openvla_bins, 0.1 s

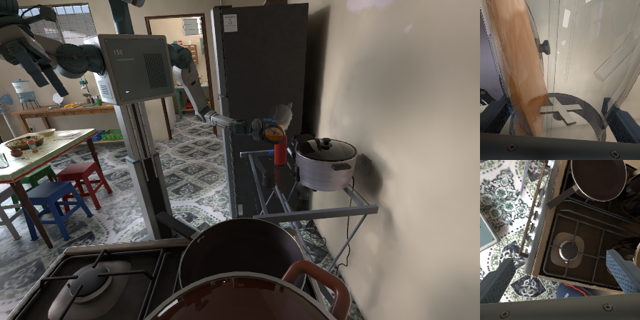R -462 -181 553, 46 85 24, 34 8 -94, 110. L 185 -148 1173, 90 16 -41, -14 -78 -61, 103. Camera 1422, -6 -91 -42

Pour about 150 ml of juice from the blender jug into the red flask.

128 128 128 128 128 128 255 127 128 128 128 128 129 217
